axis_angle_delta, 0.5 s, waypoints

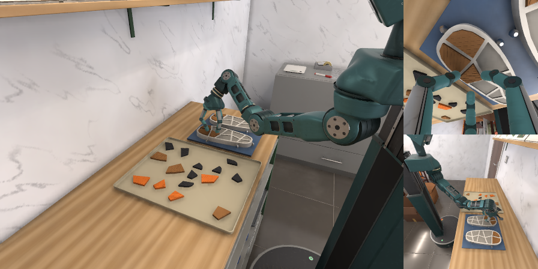R 459 -387 64, -5 26 -96, -100 1 6, 46, tips 0 -32 152, 27 16 153, -27 16 152. Base. Camera 416 602 622, 9 -85 -51, -99 -11 1

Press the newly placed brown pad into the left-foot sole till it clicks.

position: 1.4 2.8 0.0; rotation: -0.35 -0.94 -0.04 7.6; gripper: 4.6; thumb: 0.0 0.0 0.0; index: -0.1 0.0 0.0; middle: 0.0 -0.1 0.0
base: 0.0 0.0 0.0
